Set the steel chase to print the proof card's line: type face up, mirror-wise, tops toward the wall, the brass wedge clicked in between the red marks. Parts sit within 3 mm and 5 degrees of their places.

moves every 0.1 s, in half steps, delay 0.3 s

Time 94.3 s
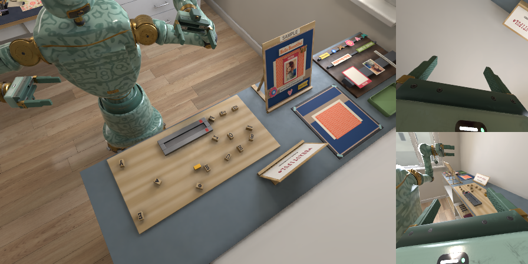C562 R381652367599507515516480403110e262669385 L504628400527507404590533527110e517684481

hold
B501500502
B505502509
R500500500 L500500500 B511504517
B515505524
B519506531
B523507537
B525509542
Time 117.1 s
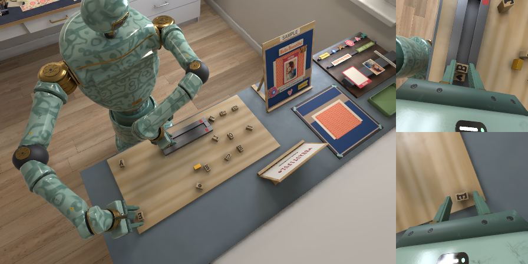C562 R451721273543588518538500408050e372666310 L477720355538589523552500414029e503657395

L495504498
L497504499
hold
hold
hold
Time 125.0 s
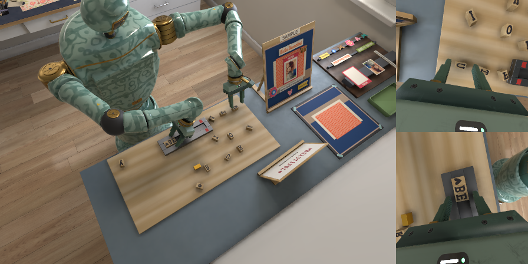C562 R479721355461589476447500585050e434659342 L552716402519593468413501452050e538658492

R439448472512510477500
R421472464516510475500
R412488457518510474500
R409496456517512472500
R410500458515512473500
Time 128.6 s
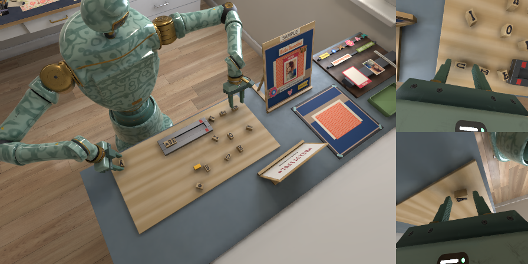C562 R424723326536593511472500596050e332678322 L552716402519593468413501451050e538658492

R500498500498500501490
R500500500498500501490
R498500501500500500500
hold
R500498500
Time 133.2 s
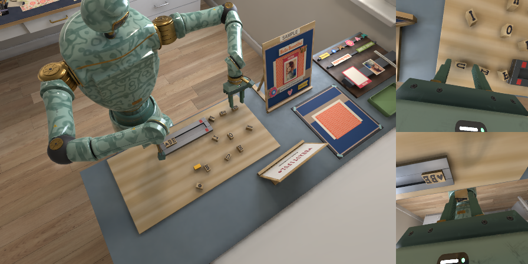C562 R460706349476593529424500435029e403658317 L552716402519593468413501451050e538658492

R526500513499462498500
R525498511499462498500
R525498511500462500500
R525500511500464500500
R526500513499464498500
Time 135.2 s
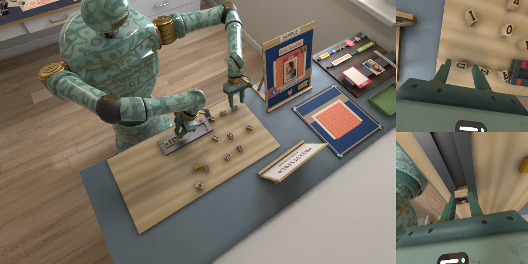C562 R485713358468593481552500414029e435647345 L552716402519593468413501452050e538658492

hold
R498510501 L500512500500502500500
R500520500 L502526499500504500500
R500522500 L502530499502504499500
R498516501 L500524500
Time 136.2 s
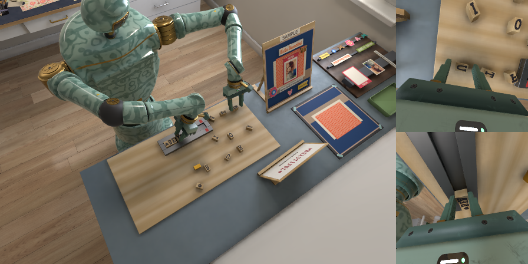C562 R484720358468593480553500415029e435651345 L552723402518593468411501454050e539659491

R497504499
L500498500
R500500500
hold
hold
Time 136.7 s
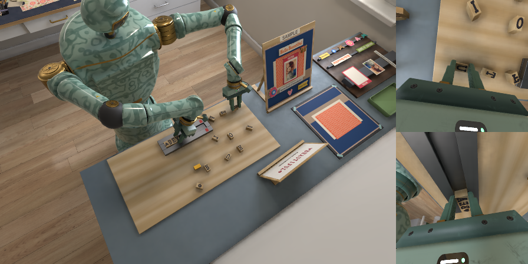C562 R483722357468593481553500415029e435652344 L552723402519593467411502454029e539659491

R500500500500500500515
hold
hold
hold
R498488501500500500506 L498488501
R498468501 L498468501
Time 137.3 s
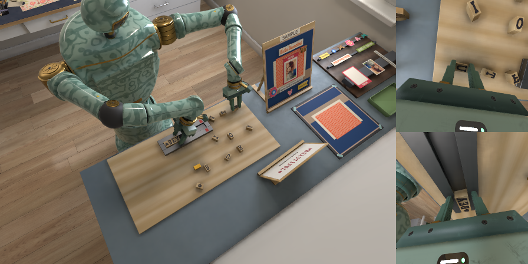C562 R484722357468593480553500415044e435652344 L552723402519593467411502454029e539659491

R498448501501506497500e489476492 L494448497498494501500
R498438501504516491500 L485432490499486503500
R494438494507524487500 L471436482501476502500
R489444483507530487500 L458452470500468500500
R482456476506532485500 L450472464500464500500e514468439
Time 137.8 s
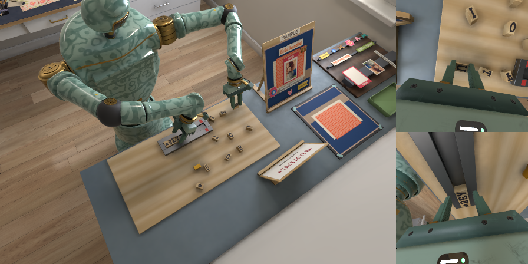C562 R484714357469593482550500413050e433647342 L552715401519592467413501451029e539657491

R477466467506534483500 L444482460500462500500
R473476460506534483500 L441490460500462500500
R471484456505534484500 L441496460501464502500
R472490454502534483500 L441500460501464502500
R471496452502534483500 L439500461500462500500
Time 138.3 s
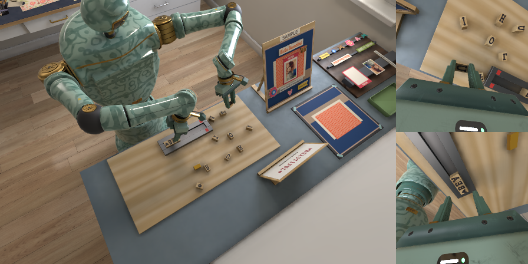C562 R479701351481598495522500403050e420644329 L539706393529592475433501426029e542649475

R471498452500532484500 L440498462500462500500
R470498450497532483500 L440498462500464500500
R470498450497534483500 L439498461500464500500
R470498450497534483500 L439500461500462500500
R470498450495532482500 L440500462500462500500
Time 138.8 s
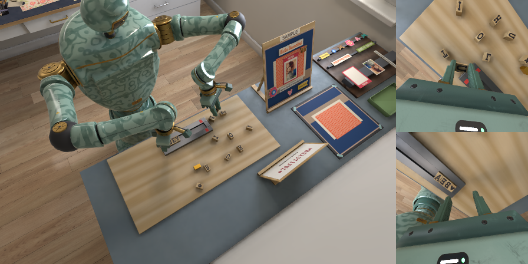C562 R472700338496600500491500400050e402648318 L523706382536592487463501407029e540644449

R470498450493532483500 L440498462498462501500
R470498450493534483500 L437498462498464501500
R472498449493534483500 L438502463500464500500
R470498446491534484500 L438504463500462500500
R468498447490532487500 L439506465500464500500
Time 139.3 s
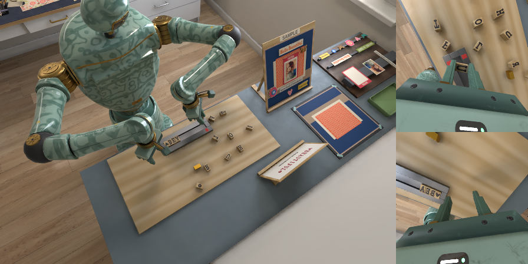C562 R464699324512599495460500408050e385652312 L507705372538592500498500400029e531643425

R469498449490532485500 L444516469500464500500
R469496449488534486500 L452530479499466498500
R468496447487534489500 L466534489499468498500
R468496447487534489500 L483532498498468501500e489538481
R469498449487530489500 L497522502498476501500e498528492
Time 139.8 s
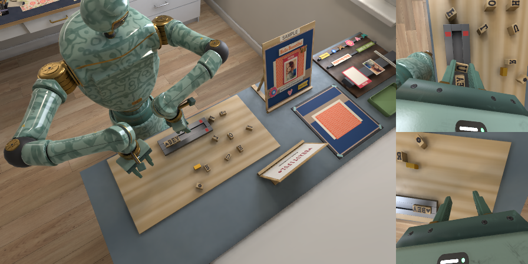C562 R455699309523595481433501425050e370655310 L491709362537592513533501406029e518647408

R473498456486526492500 L501512502500490500500e501516497
R478496469490520494500 L501506502
R489498488496510497500
L498500501500500500500
R501498502
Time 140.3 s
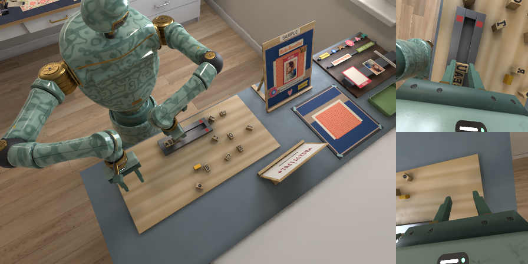C562 R447699295523590463415500447050e362657311 L488715362533592520551500414029e517653405

hold
hold
L501498502
L501504502
L501514502
L501520502
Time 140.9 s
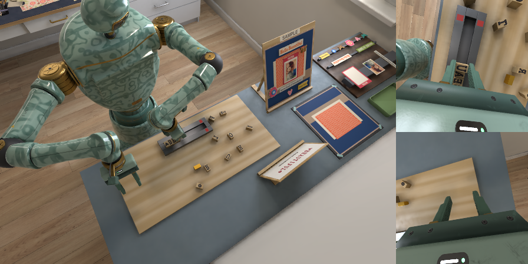C562 R447699295523589462414501449050e362656311 L488715362534592520551500414029e517653405

L498518501
L498516501
L497514499
L495512498
L494508497
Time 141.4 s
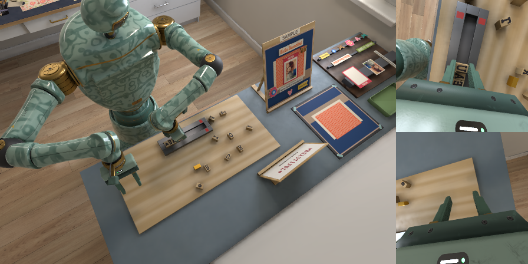C562 R447699295523589462414500449050e362656311 L488719362533592520551500414029e517656405

L495504498
L497504499
hold
hold
L501500502500498500515
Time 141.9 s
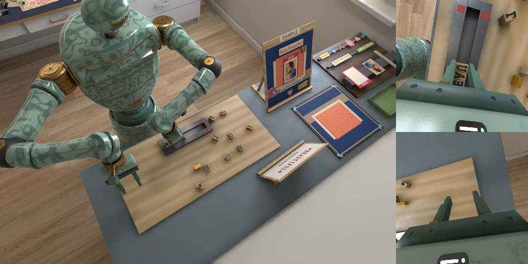C562 R447699295523589462414500449050e362656311 L487722361533592520551500414029e516658404

hold
hold
hold
L498496501500500500506
L498480501
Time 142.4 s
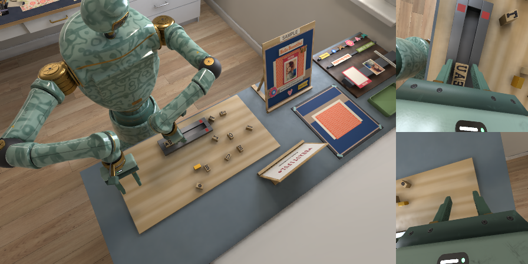C562 R447699295523589462414500449050e362656311 L487722361533592520552500415044e516658404

L498460501500502500500
L505446504500512500500
L514440508500522500500
L525450516498530501500
L533464523500536500500
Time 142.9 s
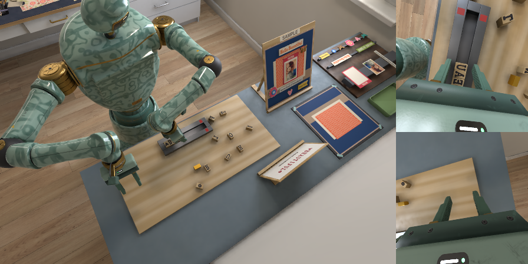C562 R447699295523589462414500449050e362656311 L487717361534592520550500414050e516653405

L540478526500538500500
L543484529500536500500
L546490529500536500500e539492554
L546494529500536500500e538498557
L543498529500536500500e537500559
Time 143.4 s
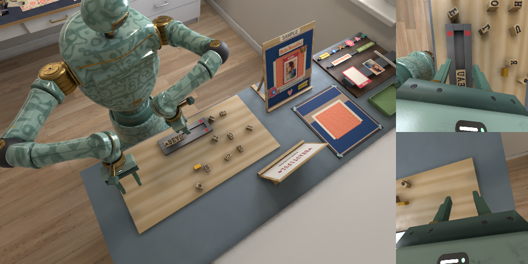C562 R447699295523589462414501449050e362657311 L495707366538592508521500402050e525644416

L543498529502536499500
L543498529502536499500
L544498530500536500500
L544500530500536500500
L544500530500536500500
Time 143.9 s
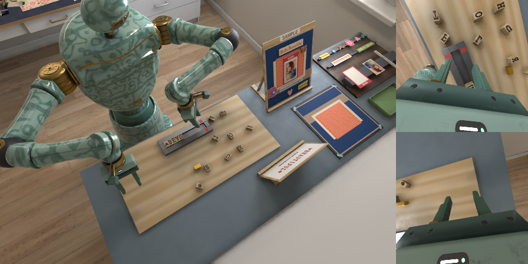C562 R447699295523590462414501449050e362656311 L508706374538592495487500401050e535643433

L542498530500536500500
L543498531500536500500
L543498531500536500500
L543500529500536500500
L542502530500536500500
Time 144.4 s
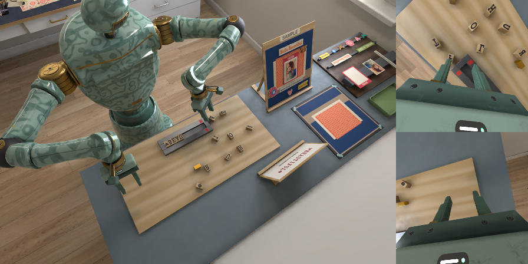C562 R447699295523589462414501449050e362656311 L520706381534592482453500412050e541645454

L543504531500536500500
L541506532500536500500
L537512530500536500500
L527524524501536497500
L518534520501536497500
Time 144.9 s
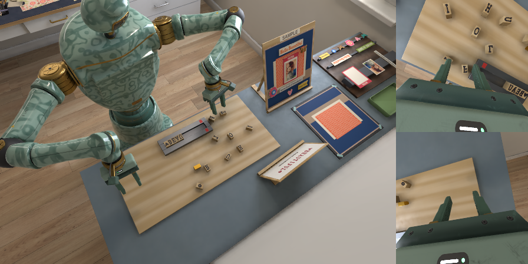C562 R447699295523589462414501449050e362656311 L532707389525593472426500433050e542650475

L506532510500534500500
L499524503500530500500
L498518501500518500500
L500510500
hold
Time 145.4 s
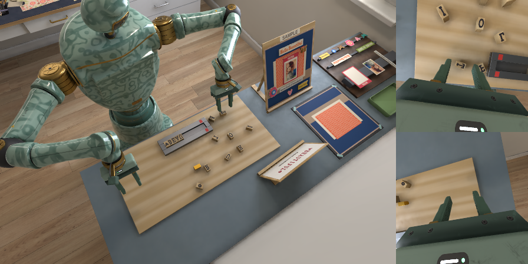C562 R447699295523589462414501449050e362656311 L537714394515593466408501462050e541655484

L498500501
hold
hold
L498514501
L498530501500502500500
L500530500
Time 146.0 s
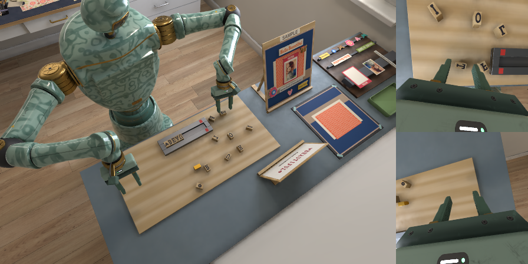C562 R447699295523589462414500449050e362656311 L537716394513593465406501466050e541656484

L501524502
L498516501
L498510501
L500504500
hold
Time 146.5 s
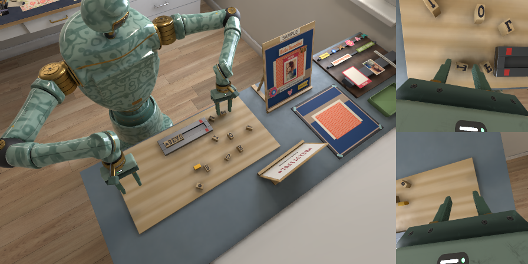C562 R447699295523589462414500449050e362656311 L536722394513593465406501467050e541658484

hold
L498500501500500500460
L498500501500500500460
L498498501500500500460
hold
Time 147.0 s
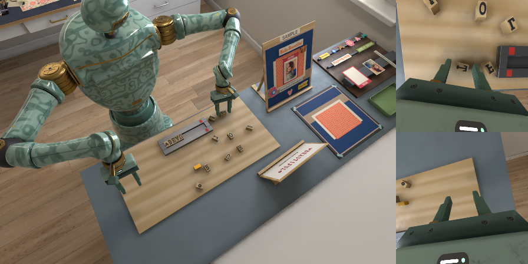C562 R447699295523589462414500449050e362656311 L536724394513593465406501467041e541658484

hold
hold
L500478500
L500458500
L494444497500492500500
L489440492500480500500
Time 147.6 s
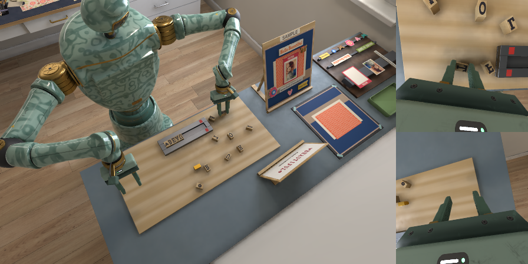C562 R447699295523590462414500449050e362656311 L536722394513593465406501467029e541658484

L481450486500472500500
L473464481500466500500e506470458
L469476476500462500500
L465482474500462500500
L464490472501464502500
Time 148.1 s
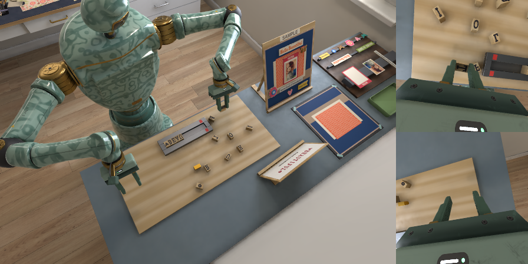C562 R447699295523589462414500449050e362656311 L533709391520593468414501449029e542652479

L464492472501464502500
L462496473500464500500
L461496471500462500500
L461498471500462500500
L462498473500464500500
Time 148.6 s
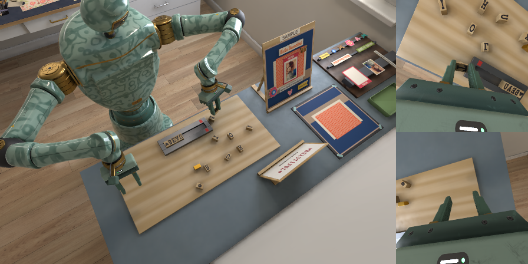C562 R447699295523589462414500449050e362656311 L523706384530593477438501422029e542646460

L463500475500464500500
L460500474500464500500
L460498474500464500500
L460498474500464500500
L460500474500464500500
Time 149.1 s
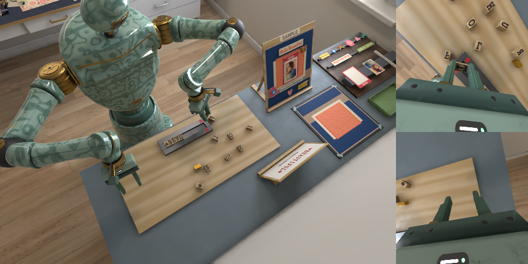C562 R447699295523589462414500449050e362656311 L513706376536593489469501405029e537643439

L460502474499462498500
L460502474499462498500
L461504476500464500500
L460506477498464501500
L461512478498462501500
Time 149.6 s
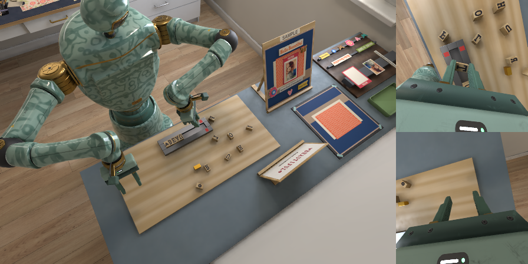C562 R447699295523589462414500449050e362656311 L502706369539592502505500400029e529643422

L464522485500464500500
L470530491500466500500
L483530498500466500500
L494524501500470500500
L499516503500482500500
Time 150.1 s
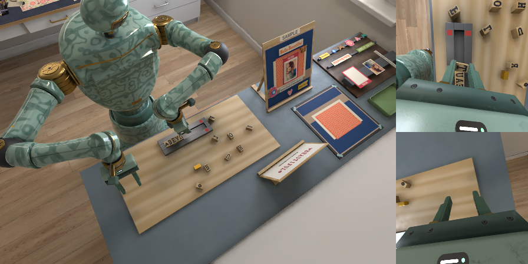C562 R447699295523589462414500449050e362656311 L492711364535592515538500408029e521648410

L499510503e501514497
Le502512499
hold
L500498500
hold
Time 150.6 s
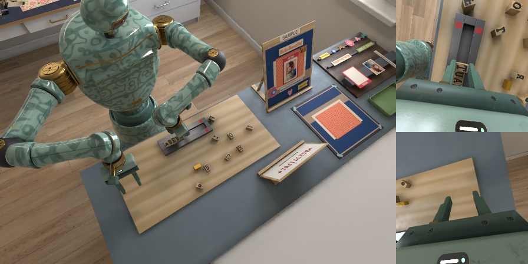C562 R447699295523590462414500449050e362656311 L491715364533592520551500414029e520653408

hold
L501510502
L499520503499498498500
L499522503
L500518500
L497514499
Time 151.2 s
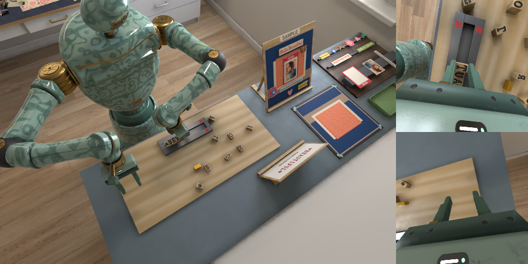C562 R447699295523589462414500449050e362656311 L492718364533592520552500414029e520655408

L495510498
L494508497
L494508497
L497506499
L498504501
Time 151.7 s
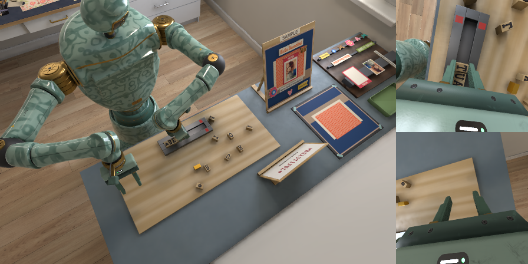C562 R447699295523589462414500449050e362656311 L491722364533592520552499415029e519657407

hold
hold
L498500501500500500515
hold
hold
hold
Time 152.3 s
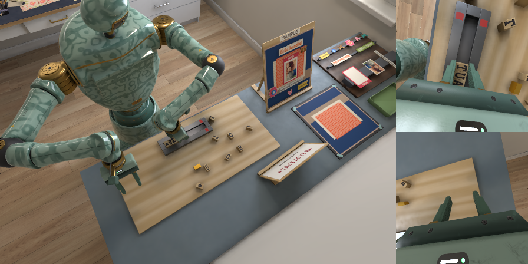C562 R447699295523589462414500449050e362656311 L490723363534592520552499415029e519658407

L500488500500500500506
L500468500
L509444504500496500500
L527428508500490500500
L554432511500486500500
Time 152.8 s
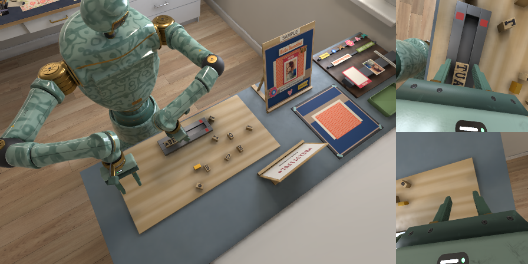C562 R447699295523590462414500449050e362656311 L490721363534592520552499415050e519656407

L580454517502482499500
L600476520502478499500e537490546
L605490520502478499500
L606496521502478499500
L603498521501480497500
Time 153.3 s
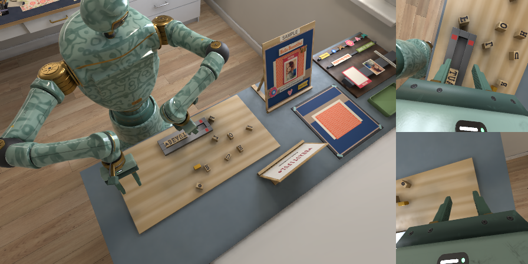C562 R447699295523589462414501449050e362656311 L504706366531592524562499421050e526646416

L606498521501480497500
L606498521501478497500
L605498520501478497500
L602498519501480497500
L603502521501480497500
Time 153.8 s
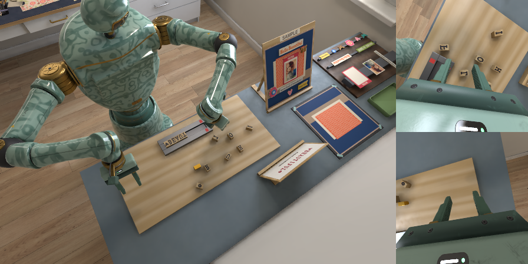C562 R447699295523589462414501449050e362656311 L533705371526591531577500436050e532646426

L603506521502478499500
L588518515501480497500
L562534509501484497500
L534540504503486496500
L512534500503484496500
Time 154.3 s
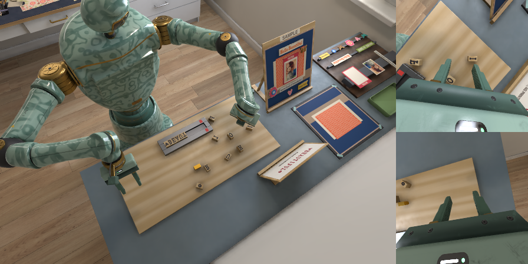C562 R447699295523589462414500449050e362656311 L561707375519591538588501453050e532649424

L500522500501488497500
L497514499
hold
L497502499500500500500
L498502501
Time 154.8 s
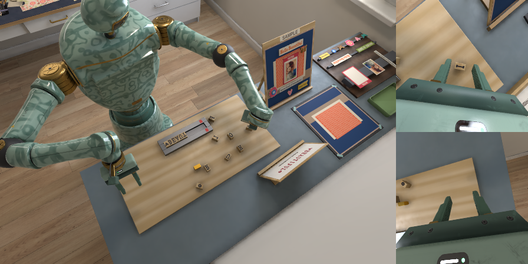C562 R447699295523589462414500449050e362656311 L568715376515590541594500465050e530656419

hold
hold
hold
L498512501
L498526501498498501500
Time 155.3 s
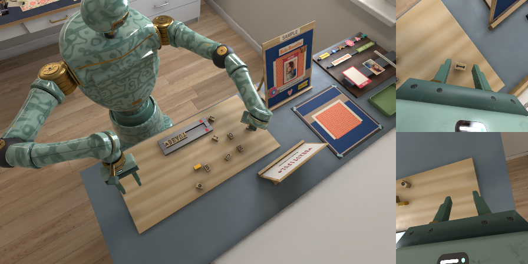C562 R447699295523589462414500449050e362656311 L568716376515590541594500465050e530656419

L500530500
L500524500500500500500
L498518501
L500510500
hold
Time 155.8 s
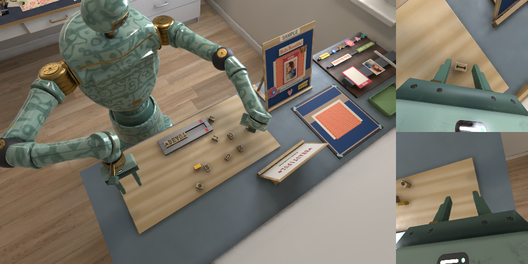C562 R447699295523590462414500449050e362656311 L567722376514590541594501466050e529660419

hold
L499498503500500500460
L499498503500500500460
L498498501500500500460
L498498501500500500490
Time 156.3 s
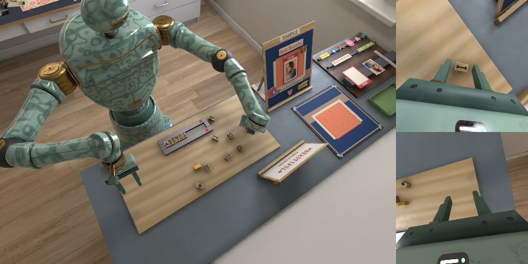C562 R447699295523589462414500449050e362656311 L568723376514590541594501466050e529661418

L500498500500500500490
L501500502500500500490
hold
hold
hold
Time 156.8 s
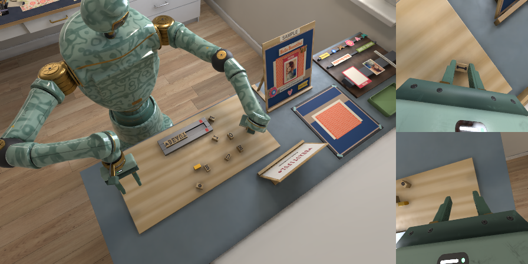C562 R447699295523589462414500449050e362656311 L568723376514590541594501466029e529661418

hold
L498480501
L496458500
L486436499500504500500
L471426498500510500500
L443436493500516500500e511456528
L418458488500520500500
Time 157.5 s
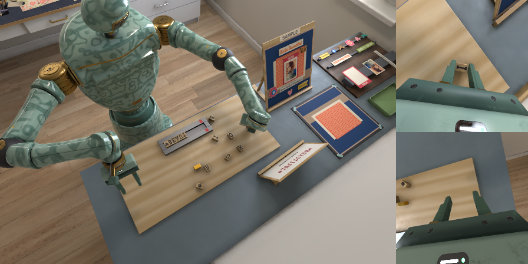C562 R447699295523590462414500449050e362656311 L567718376515590541594501465029e530655420

L405478486501522502500
L400492485501522502500
L400498485501522502500
L398500486501522502500
L398500486501522502500
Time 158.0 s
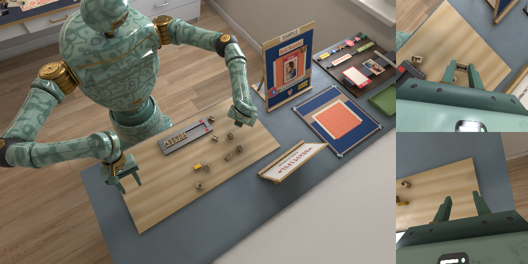C562 R447699295523590462414500449050e362656311 L548705373522590537586500450029e532646425

L399500483500522500500
L399500483500522500500
L398500486501522502500
L401506486501522502500e474512462
L404514487500522500500
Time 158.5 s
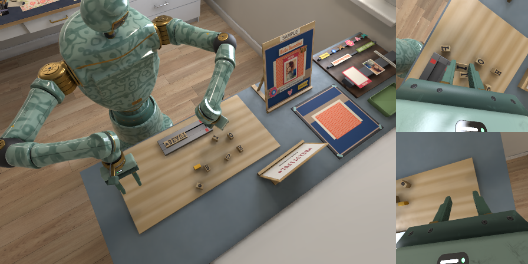C562 R447699295523590462414500449050e362656311 L522706370530590532574499432029e528644419

L423526493500518500500
L445534496499516503500
L472534499499516503500
L490526499500516500500
L500516500500510500500
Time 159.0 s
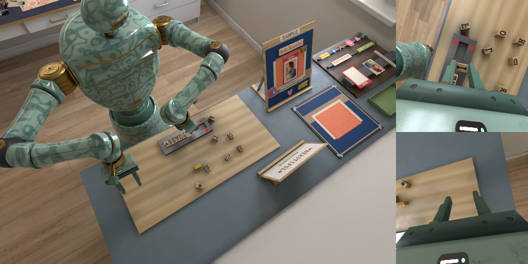C562 R446699294523590462414500449050e362656311 L498710367536590526559500420029e521649410

L501510502
hold
L500502500
hold
hold
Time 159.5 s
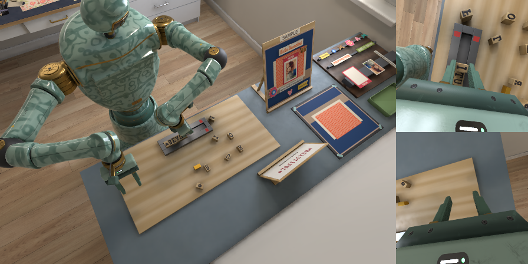C562 R447699295523589462414500449050e362656311 L495715367537590522552500414029e521651409

hold
L499508503
L501518502
L501520502
L498516501
